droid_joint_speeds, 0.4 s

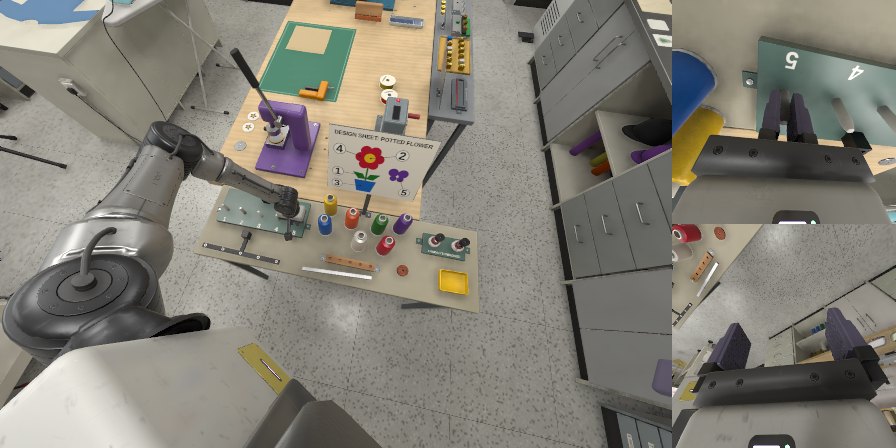R joints 132 71 -113 123 -69 98 -129, 384 -347 603, 0 0 -100, 0 -100 0, 94. L joints 56 56 -114 92 59 -41 83, 364 379 57, 0 0 -100, -47 88 0, 12. Torso joints 668. Base. Head 39 69. Camera 203 35 893, 28 23 -93, 63 -77 0

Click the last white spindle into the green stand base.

[0.00, 0.00, 0.00, 0.00, 0.00, 0.00, 0.00, 0.00, -0.01, -0.01, 0.00, -0.01, -0.01, 0.00, 0.01, 0.73, 0.001, 0.000, 0.000, 0.000, 0.00, 0.00]
